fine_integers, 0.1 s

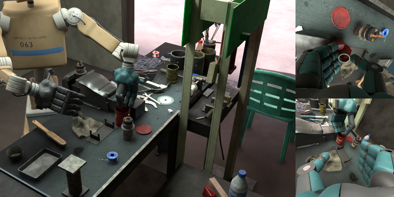R 656 181 207, -10 86 -50, 93 26 25, 100, tips 0 -65 180, 43 61 183, 14 61 183, -14 61 183, -43 61 183. L 598 427 137, 20 -21 -96, 84 -47 28, 36, tips 0 32 180, 43 -30 183, 14 -30 183, -14 -30 183, -43 -30 183. Camera 2074 192 1094, -82 21 -53, 23 97 2
65647,18091,20675,-12438,-19042,-10086,10035,0,-6528,17999,4273,6087,18333,1425,6087,18333,-1424,6087,18333,-4273,6087,18333,59795,42699,13738,24731,14319,1014,3616,0,3159,17964,4273,-3037,18340,1424,-3038,18340,-1424,-3037,18340,-4273,-3037,18340

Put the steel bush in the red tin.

65647,18089,20667,-12438,-19039,-10084,10020,0,-6468,18003,4273,6092,18344,1424,6093,18344,-1424,6092,18344,-4273,6092,18344,59797,42715,13740,24729,14323,1017,4957,0,4059,17964,4273,-3637,18340,1424,-3838,18340,-1424,-3637,18340,-4273,-3637,18340
